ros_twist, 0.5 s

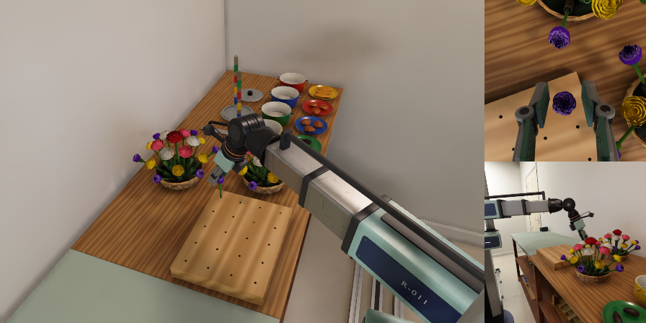R 447 652 83, 14 42 -90, 95 -31 0, 37. Camera -258 335 773, 73 25 -64, 33 -94 1

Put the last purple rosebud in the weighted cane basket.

twist: {linear: {x: 0.001, y: 0.000, z: -0.020}, angular: {x: 0.00, y: 0.00, z: 0.00}}
gripper: {position: 0.037}
